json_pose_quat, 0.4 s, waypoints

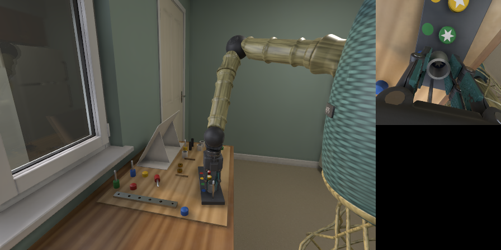R 532 -180 64, 1 0 -100, -91 -41 0, 35. Base. Camera 332 539 563, 39 -88 -28, -91 -41 1
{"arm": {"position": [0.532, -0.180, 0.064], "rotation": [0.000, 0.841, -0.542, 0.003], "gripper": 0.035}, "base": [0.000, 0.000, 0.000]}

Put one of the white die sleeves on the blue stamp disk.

{"arm": {"position": [0.531, -0.180, 0.064], "rotation": [0.000, 0.841, -0.542, 0.004], "gripper": 0.053}}
